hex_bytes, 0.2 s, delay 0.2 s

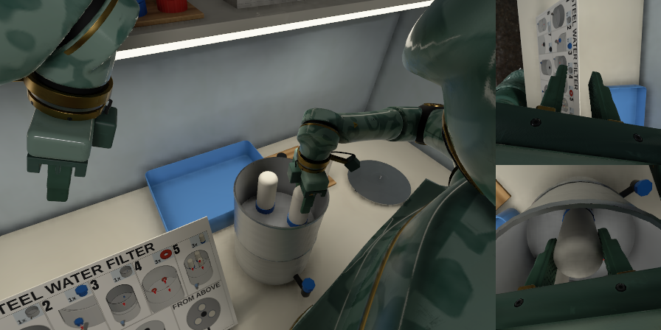R 150 543 450, 0 100 0, 12 0 -99, 48. L -218 263 241, -42 91 -3, -27 -9 96, 28. Base. Camera 784, 2 69 72, 100 -3 0

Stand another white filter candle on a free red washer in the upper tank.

7FC80D8008008008006DD800800800800800800BF0800800800
